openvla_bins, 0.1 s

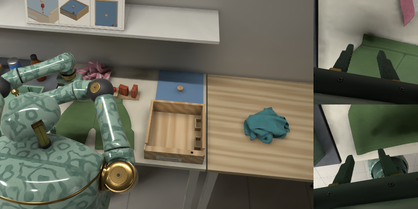R -475 133 1366, 0 64 77, 100 3 -2, 50. L -407 -53 1537, -3 64 77, 100 4 1, 50. Base. Camera 1213, 2 -64 -77

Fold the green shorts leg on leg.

125 135 137 128 128 128 111 128 133 135 128 128 128 111 128 128 128
